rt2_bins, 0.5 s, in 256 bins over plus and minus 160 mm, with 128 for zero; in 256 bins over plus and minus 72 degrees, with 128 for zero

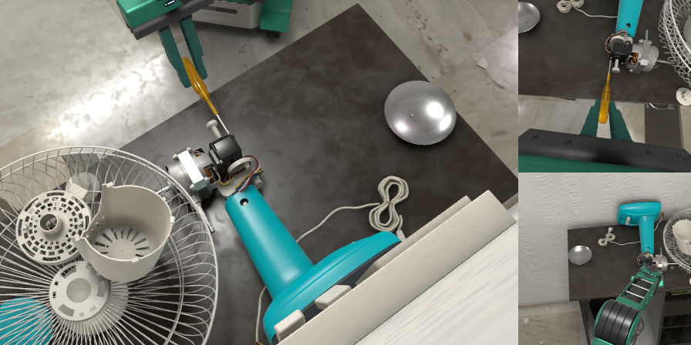R 945 175 57, 29 24 -93, 65 -76 1, 20. Camera 1404 372 901, -34 -6 -94, -17 98 0

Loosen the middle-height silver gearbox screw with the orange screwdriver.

0 130 129 127 129 128 129 255
